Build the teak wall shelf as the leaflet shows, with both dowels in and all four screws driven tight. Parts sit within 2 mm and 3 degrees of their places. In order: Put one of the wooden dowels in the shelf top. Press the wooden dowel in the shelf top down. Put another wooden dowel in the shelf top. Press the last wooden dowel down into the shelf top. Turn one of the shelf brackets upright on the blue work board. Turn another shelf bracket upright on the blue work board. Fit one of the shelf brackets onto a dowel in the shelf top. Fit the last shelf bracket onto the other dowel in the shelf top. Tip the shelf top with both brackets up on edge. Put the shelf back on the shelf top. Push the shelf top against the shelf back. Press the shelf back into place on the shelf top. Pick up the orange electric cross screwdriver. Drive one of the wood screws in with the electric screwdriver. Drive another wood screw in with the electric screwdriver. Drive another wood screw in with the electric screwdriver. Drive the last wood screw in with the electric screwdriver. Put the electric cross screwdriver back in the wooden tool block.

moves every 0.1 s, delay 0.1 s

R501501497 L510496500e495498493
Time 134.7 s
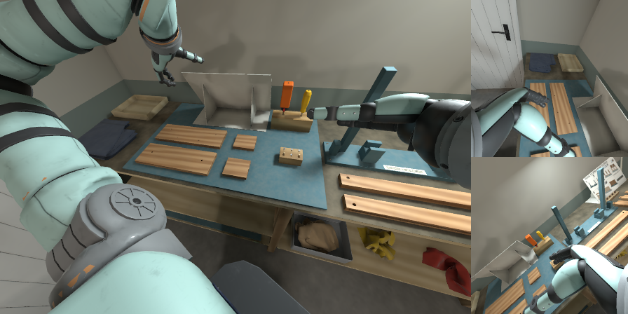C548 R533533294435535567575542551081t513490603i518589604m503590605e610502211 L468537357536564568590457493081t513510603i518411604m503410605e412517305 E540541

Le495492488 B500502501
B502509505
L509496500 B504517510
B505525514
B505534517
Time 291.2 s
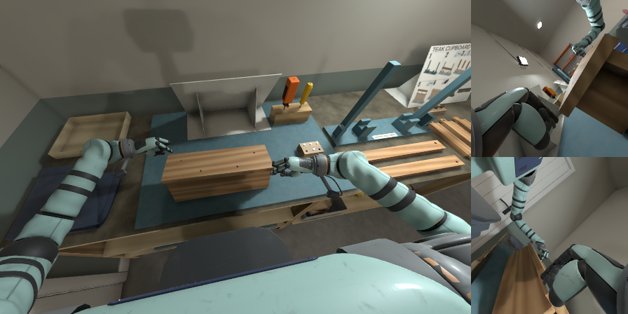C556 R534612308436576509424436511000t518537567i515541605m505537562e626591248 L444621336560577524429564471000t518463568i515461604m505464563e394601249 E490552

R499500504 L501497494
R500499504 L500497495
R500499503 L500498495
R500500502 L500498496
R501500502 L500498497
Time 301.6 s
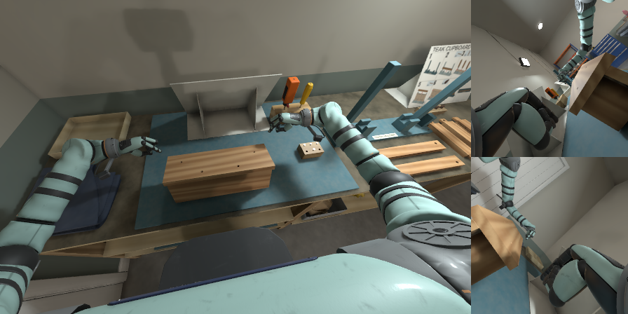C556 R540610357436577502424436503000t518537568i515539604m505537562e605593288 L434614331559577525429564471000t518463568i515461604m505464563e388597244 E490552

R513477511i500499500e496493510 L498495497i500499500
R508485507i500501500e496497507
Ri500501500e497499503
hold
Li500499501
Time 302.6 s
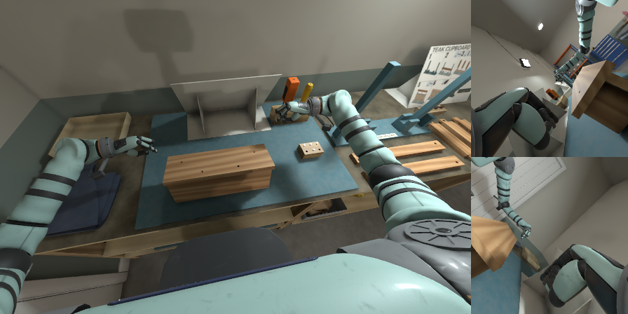C556 R543604361436577502423436503000t518537569i515540605m505536563e604591291 L434613331559577524429564471000t518463568i514460605m505464563e387597244 E490552

Rt496474536i500539503m498524537
Rt496458529i502537499m498544537
Rt497462515i504530496m499545524
Rt499474501m500533507
Rt499487498m500517500
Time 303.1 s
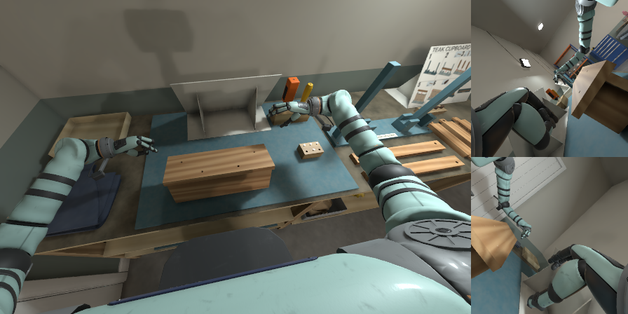C556 R543604361436577502423436503076t513496605i517587605m503582606e604591291 L434613331559577524429564471000t518463568i514460604m505464563e387597244 E490552

hold
hold
R502476503499503498500t500505501i500497501m500497500
R504455507498506497500t500504501i500495501m500495500
R504448508497508497500t500505501m500494500
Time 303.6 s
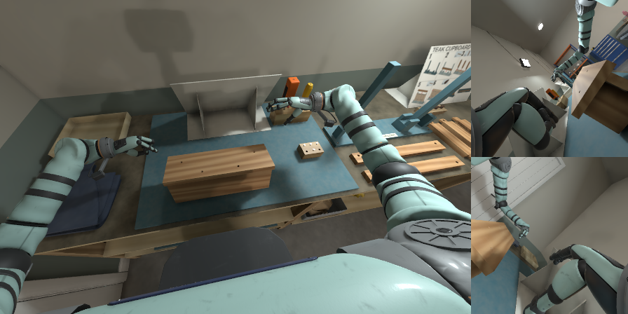C556 R544598362437578503422437506081t513492604i517588605m503588605e605590291 L434613331559577524429564471000t518463568i514460604m505464563e387597244 E490552

R505449509496509496500t500504501i500499501m500499501
R506456513496511495500t500505501i500499501m500499501
R507465516495514494500t500501500i500499500m500499500
R508478517495514494500
R508489516496513494500
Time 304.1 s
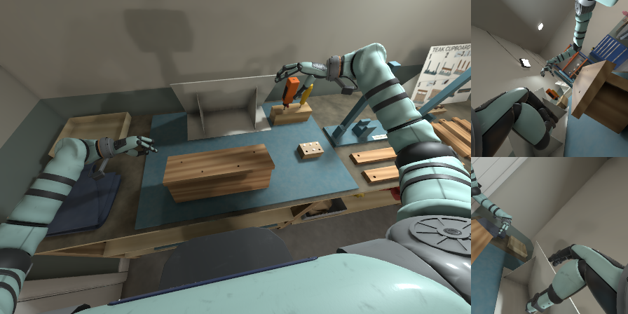C556 R548575371448585509420448530074t513497605i517583606m503584605e611572296 L434613331559577524429564471000t518463568i514460604m505464563e387597244 E490552

R507495516496514494500t500499500
R507498517495515493500t500499500
R508498518494516493500
R508497518495516493500
R508498519495516492500
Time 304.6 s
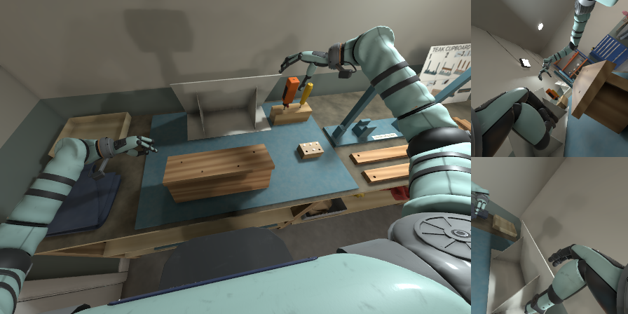C556 R553574381462592513427462557075t513495605i517583605m503583605e612564299 L434613331559577524429564471000t518463568i514460604m505464563e387597244 E490552

R508498519495515492500
R508498518495515493500
R508498518495516493500
R508498519495516492500
R507498519495515492500
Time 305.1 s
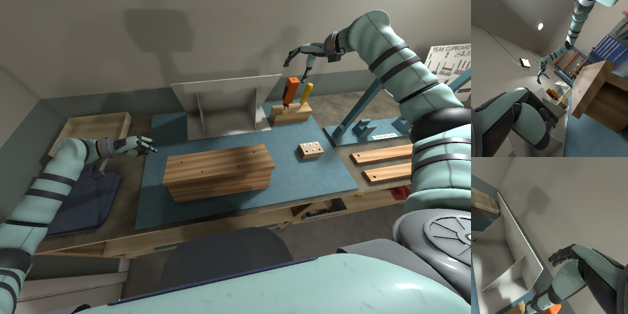C556 R557574391477597511441477578075t513495605i517583605m503583605e609558303 L434613331559577524429564471000t518463568i514460604m505464563e387597243 E490552

R507499518495515493500
R508501518494516493500
R508506519494516492500
R507513519495515492500
R507522518495515492500
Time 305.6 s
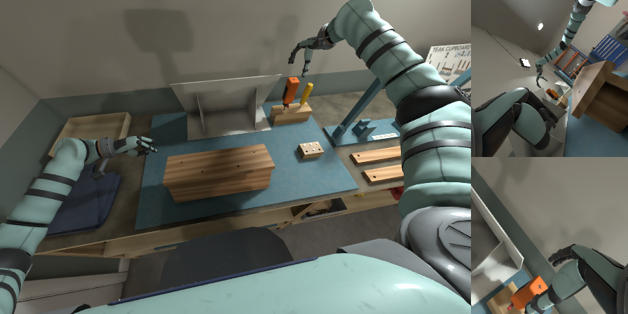C556 R563577403494600503467495594075t513495605i517583605m503583605e597551312 L434613331559577524429564471000t518463568i514460604m505464563e387597243 E490552

R507526517495514492500
R504517510497509495500
R501506502
hold
hold
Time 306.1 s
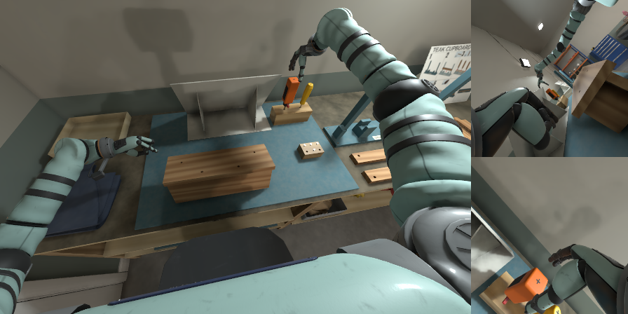C556 R565585408501600499481502598075t513495605i517583605m503583605e590551316 L434613330559577524429564471000t518463568i514460604m505464563e387597243 E490552

hold
R500499499
R500501499t500502500i500498500m500498500
R500513499501503500500t500505501i500497501
R500525498502505501500t500517501i500489501m500494500
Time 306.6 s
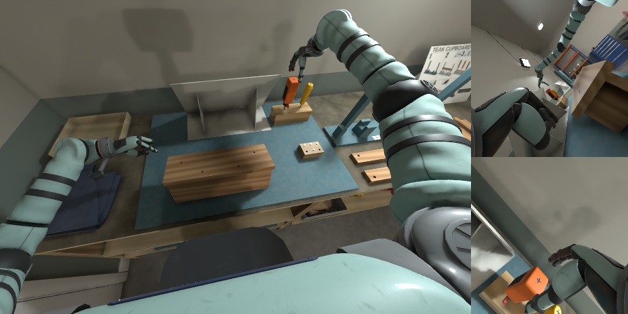C556 R565588408502600499482501598072t513497605i517582606m503582605e590553315 L434613331559577524429564471000t518463568i514460604m505464563e387597243 E490552

R501530498t500502500i500498500m500499500
R501529498t500512500i500492500m500495500
R500523498500501500500t500492499i500505499m500502500
R500517499t500493499
R500512499
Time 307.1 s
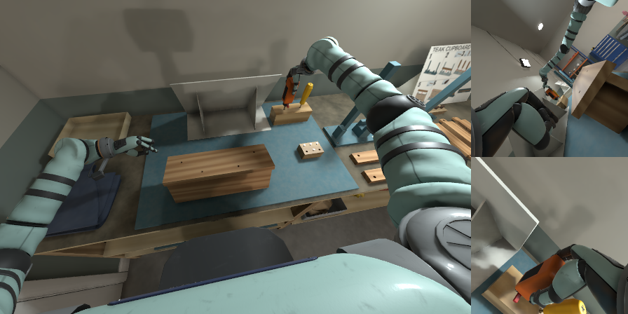C556 R565603408501600500486500599065t513502605i517578606m503580605e590560314 L434613331559577524429564471000t518463568i514460604m505464563e387597243 E490552

R500508498m500501500
R500504498
R500500498
hold
Rt500499500i500497500m500497500
Ri500495500m500495500
hold
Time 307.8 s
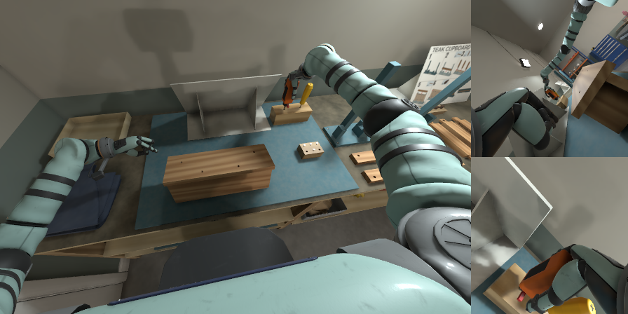C556 R565605408501600500486500599069t512497605i517579605m503580605e590561314 L434613331559577524429564471000t518463568i514460604m505464563e387597243 E490552

Ri500495500m500495500
Ri500495500m500495500
Ri500495500m500495500
Ri500501500m500495500
Rm500495500
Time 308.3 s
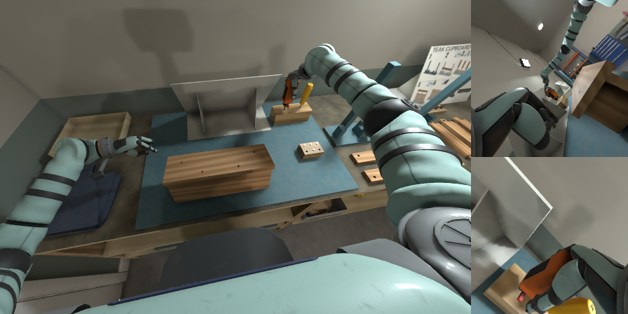C556 R565605408501600500486500599063t512497605i517572605m503573605e590561314 L434613331559577524429564471000t518463568i514460604m505464563e387597243 E490552

Rm500495500
Rm500495500
Rm500495500
Rm500499500
Rt501521501i500487500m500494499
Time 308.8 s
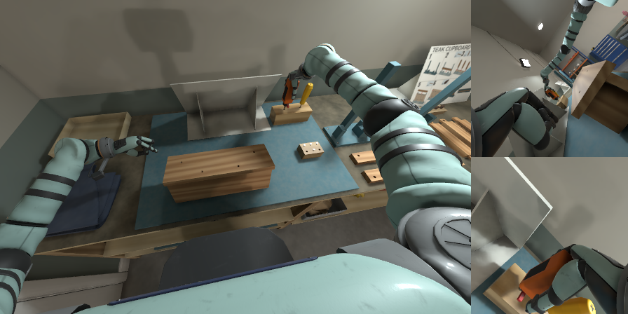C556 R565605408501600500486500599061t512497605i517574605m503566606e590561314 L434613331559577524429564471000t518463568i514460604m505464563e387597243 E490552

Rt502542496i500474496m500488496
Rt504553487i500466492m501482494
Rt503538488m501479492
Rt504542478i499463485m501467488
hold
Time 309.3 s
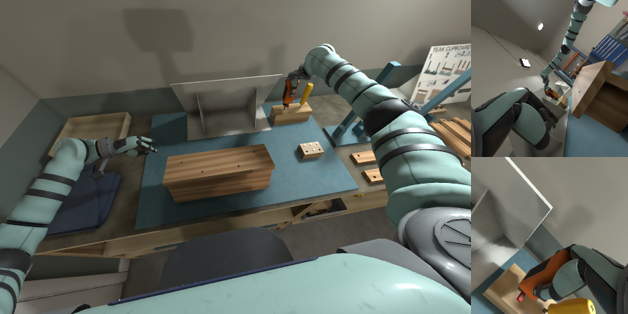C556 R565605408501600501486500599036t513516605i519564605m504565605e590561314 L434613331559577524429564471000t518463568i514460604m505464563e387597243 E490552

hold
hold
hold
hold
hold
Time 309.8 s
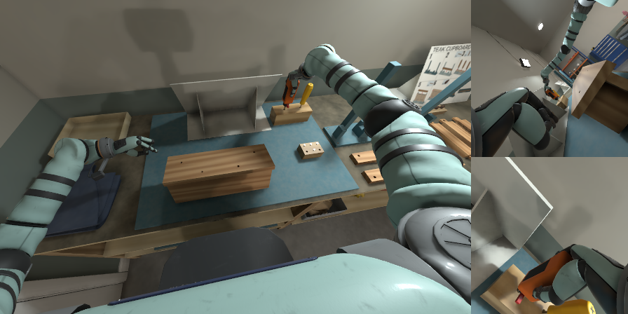C556 R565605408501600502486499599035t513514604i517561605m504561606e590561314 L434613330559577524429564471000t518463568i514460604m505464563e387597243 E490552

hold
hold
hold
hold
R501486496498500500500
R501473495497500500500
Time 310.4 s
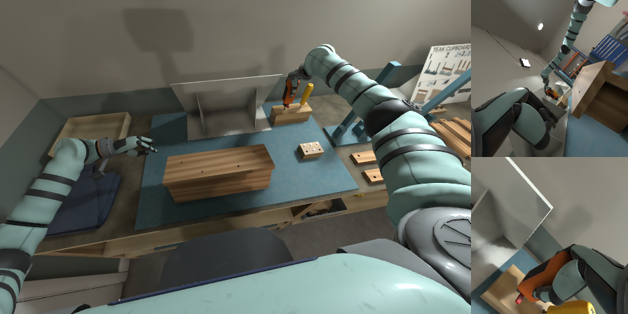C556 R565604408501600501486499599035t513513604i517560605m504560606e591561314 L434613330559577524429564471000t518463568i514460604m505464563e387597243 E490552

R501466496t504546478i499469486m501473487e498481504
R500466497498500500500
R500466497498500500500
R501469495498499500500
R505481484499492500500
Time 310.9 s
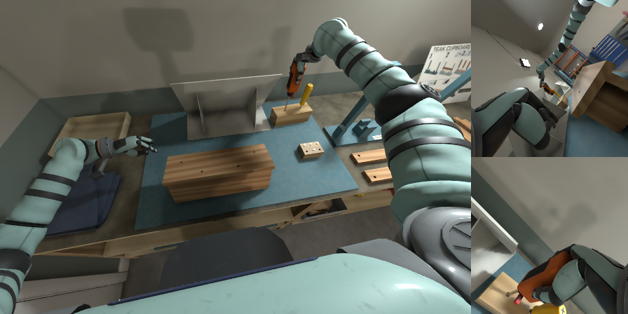C556 R566587407501600499485502599035t513512604i519560605m501560606e592552314 L434613330559577524429564471000t518463568i514460604m505464563e387597243 E490552

R511494472499485500500
R515500467499482501500
R515501466499481501500
R514502466499481501500
R514501466499481500500
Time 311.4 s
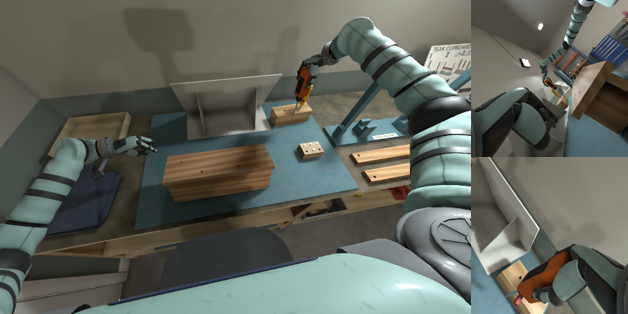C556 R571587392501600498457502590035t513512604i519560605m501560606e605554306 L434613330559577524429564471000t518463568i514460604m505464563e387597243 E490552

R514501467500481500500
R513501467499481501500
R514501466499481501500
R514501466499481500500
R514502466499481500500
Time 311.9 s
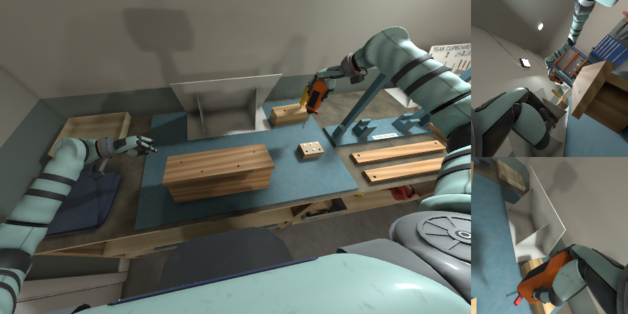C556 R579588375501600499428502570035t513512604i519560605m501560606e619555293 L434613331559577524429564471000t518463568i514460604m505464563e387597243 E490552

R514502467499481501500t503547478m503473486e514495480
R513501467499481501500
R513500467499481500500
R512501469499482500500
R510501473499485500500
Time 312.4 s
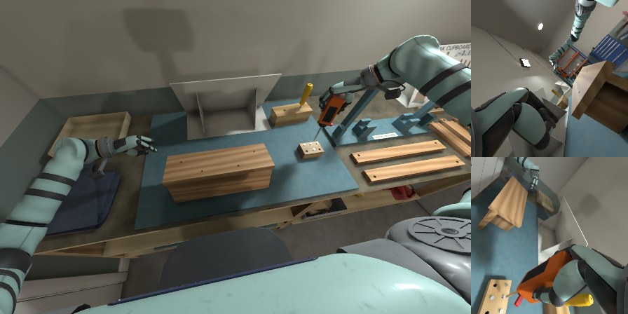C556 R586590357501600499408502540035t512512604i520559605m505560606e627552282 L434613331559577524429564471000t518463568i514460604m505464563e387597243 E490552

R508500480499489500500
R505499486499492500500
R503498492
hold
R499498498500500500500
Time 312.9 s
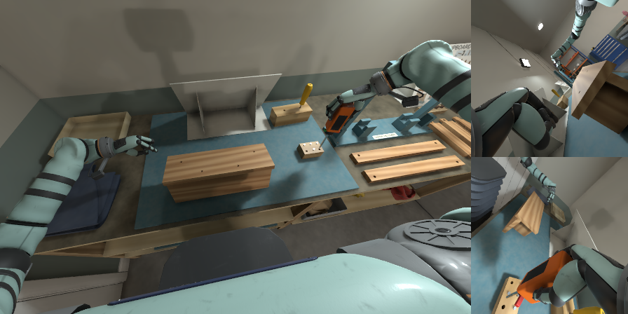C556 R590591350501600498403502525035t512512604i520559605m505560606e629550277 L434613331559577524429564471000t518463568i514460604m505464563e387597244 E490552

R499498498t506547479
hold
hold
R499497498501500500500
hold
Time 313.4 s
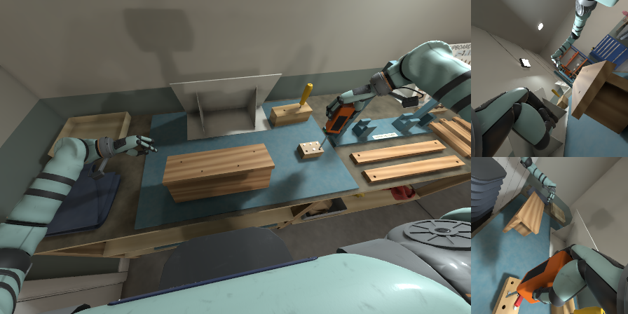C556 R590591350501600499403501525035t512512604i520559605m505560606e629550277 L434613331559577524429564471000t518463568i514460604m505464563e387597244 E490552

R500498499501500501500
R500500500502500503500
R500502500503500505500t506548478
R500502499503500505500
R500501499502500504500
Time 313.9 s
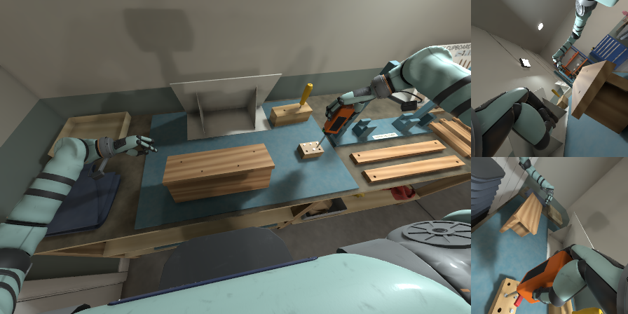C556 R590593350495600503403494525035t513512604i520559605m505560606e630551275 L434613331559577524429564471000t518463568i514460604m505464563e387597243 E490552

hold
R499498498
hold
hold
Rt507548478i497470486
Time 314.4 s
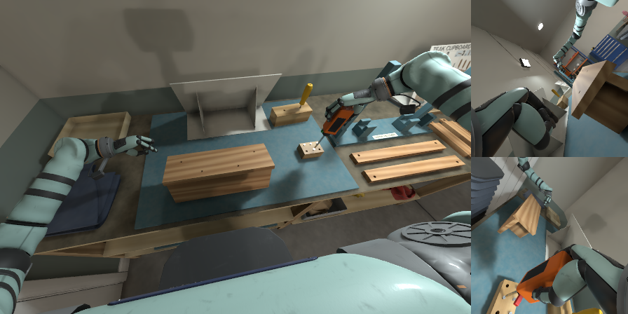C556 R590593350493600503404493525035t513512604i520559605m505560606e630552274 L434613331559577524429564471000t518463568i514460604m505464563e387597244 E490552

hold
hold
R499496498
hold
Rt500548478i500470487
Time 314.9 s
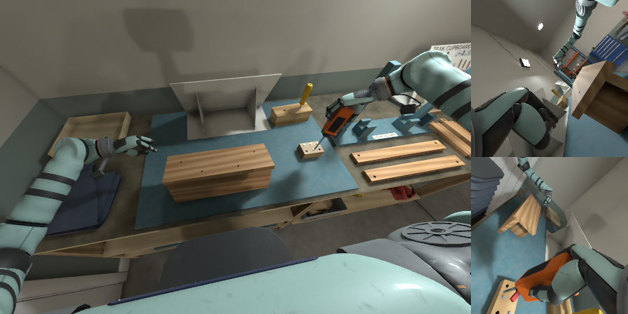C556 R590593350493600503404493525035t519511604i517559605m505558606e630552274 L434613331559577524429564471000t518463568i514460604m505464563e387597244 E490552

hold
hold
R499499499501500500500
R500500500502500501500t498548478i501470487
R500500500
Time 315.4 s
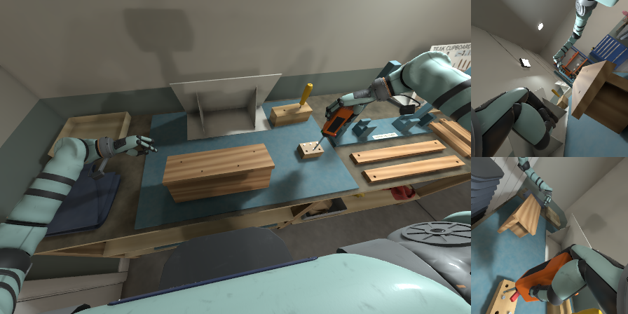C556 R589593350493600504404492525034t519512604i516560605m504558606e630552274 L434613331559577524429564471000t518463568i514460604m505464563e387597244 E490552

R500501498
R499502498
R499502498
R499502499t499548479
R499501499
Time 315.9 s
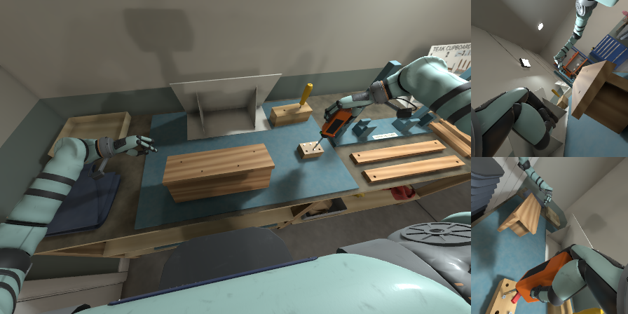C556 R590596350492600505404491525035t516512604i517560605m504558606e630553274 L434613331559577524429564471000t518463568i514460604m505464563e387597244 E490552

R499500498
R500499498
hold
hold
hold
hold
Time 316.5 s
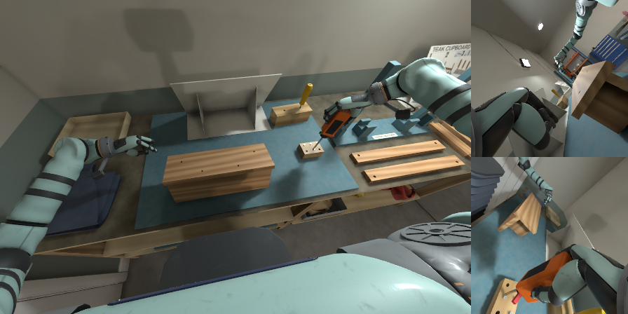C556 R590596351492600505404491525035t515512604i517560605m505559606e630554274 L434613331559577524429564471000t518463568i514460604m505464563e387597244 E490552

hold
R500493499t499548479m500473485
R500487499
R499489499
R499494498501500499500
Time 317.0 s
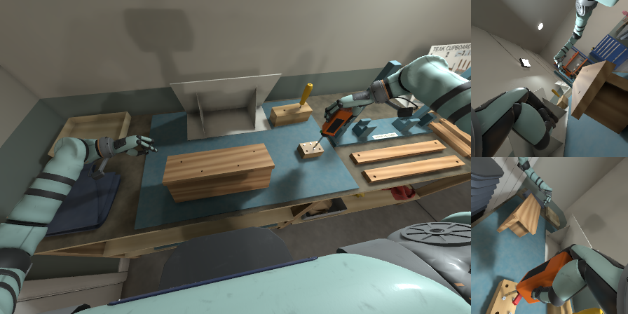C556 R590594351492600505404491525035t512512604i517559605m503559606e630553274 L434613331559577524429564471000t518463568i514460604m505464563e387597244 E490552

hold
hold
hold
hold
hold
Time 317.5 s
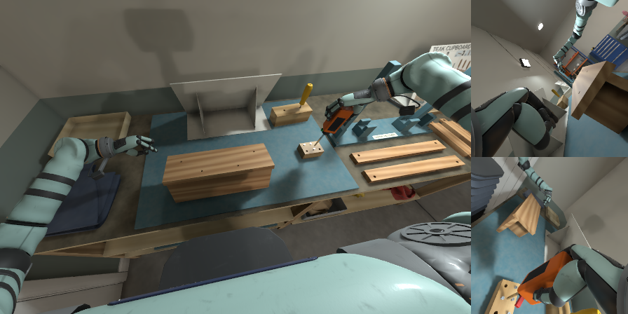C556 R590593351493600506404492525035t511512604i517559605m502559606e630552274 L434613331559577524429564471000t518463568i514460604m505464563e387597244 E490552

hold
R499498497
R499498495
R500498493
R500498494
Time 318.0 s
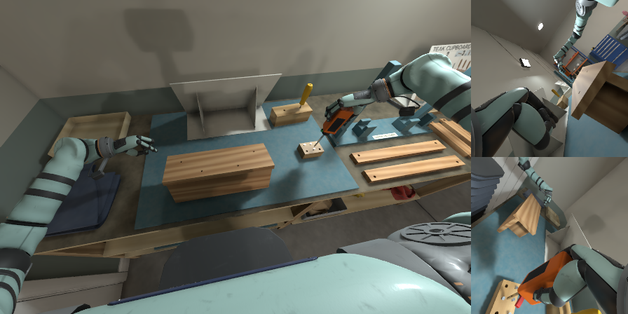C556 R589593349493600506404492525035t511512604i517559605m502559606e631552272 L434613331559577524429564471000t518463568i514460604m505464563e387597243 E490552

R499497496t504548479m502472484
hold
hold
R500498498
R500498497
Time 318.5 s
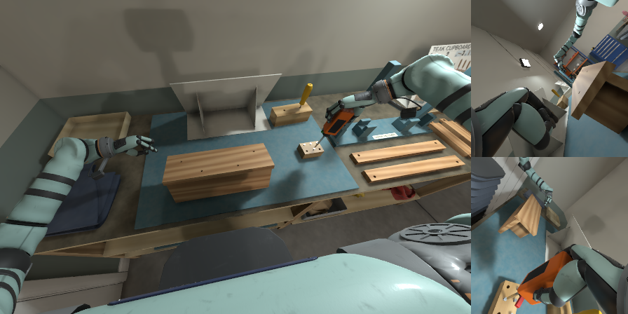C556 R589594349493600506404492525035t511512604i517559605m503559606e631551272 L434613331559577524429564471000t518463568i514460604m505464563e387597244 E490552

R499499497
R499499497
R499500498
R499500499
R500501499
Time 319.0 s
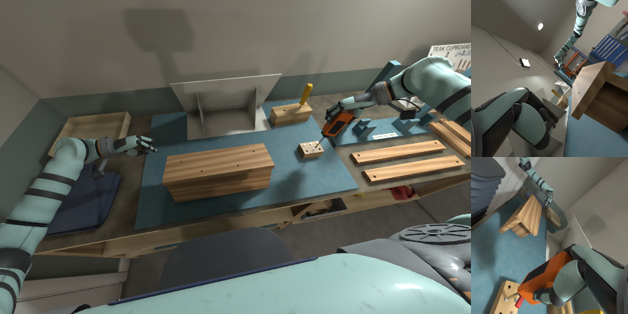C556 R589595348493600506404492525035t511512604i517559605m503559606e631551272 L434613331559577524429564471000t518463568i514460604m505464563e387597244 E490552

R500503499
R499503498t505548479i500471488
R499502498
R500502499
hold
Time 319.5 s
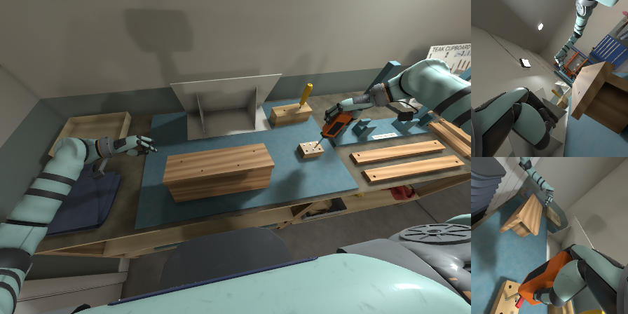C556 R589596348493600506404492525035t511512604i515559605m503559606e632552272 L434613331559577524429564471000t518463568i514460604m505464563e387597244 E490552

hold
hold
hold
hold
hold
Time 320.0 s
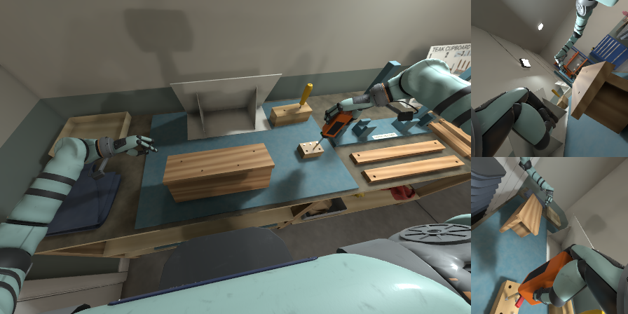C556 R589596348493600506404492525035t511512604i514559605m502559606e632552272 L434613331559577524429564471000t518463568i514460604m505464563e387597244 E490552

hold
hold
hold
hold
hold
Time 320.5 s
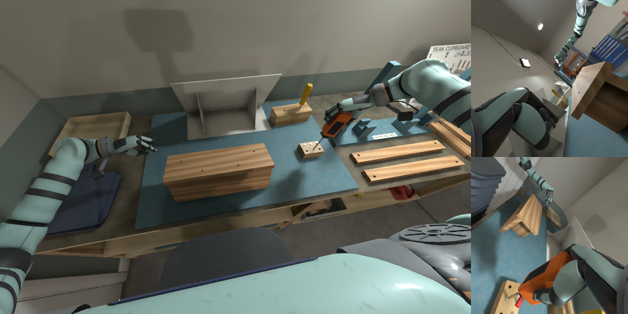C556 R590596348493600506404492525035t511512604i514559605m502559606e632552272 L434613331559577524429564471000t518463568i514460604m505464563e387597244 E490552

hold
hold
hold
hold
hold
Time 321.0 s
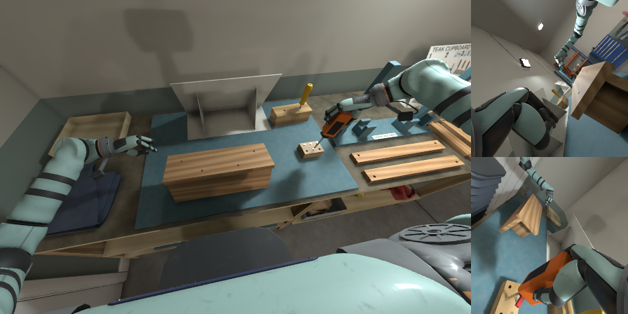C556 R589596348493600506404492525035t511512604i514559605m502559606e632552272 L434613331559577524429564471000t518463568i514460604m505464563e387597244 E490552

hold
hold
hold
hold
R500493499
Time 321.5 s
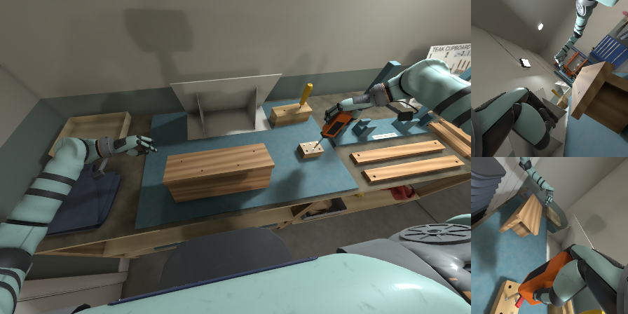C556 R590596348493600506404492525035t511512604i514559605m502559606e632552272 L434613331559577524429564471000t518463568i514460604m505464563e387597244 E490552

R500483499
R500476499
R500475498
R499475498
R497474498
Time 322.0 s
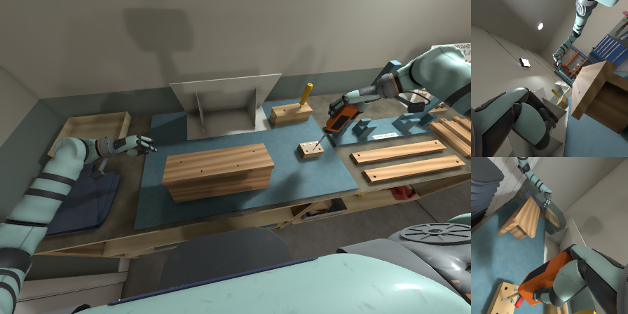C556 R589588348493600506404492525035t511512604i514559605m502559606e631548271 L434613331559577524429564471000t518463568i514460604m505464563e387596243 E490552

R487468497499500500500
R475461496
R468459495498500500500t504548479i503470487m502472483
R465461495498500500500
R460467494498499500500
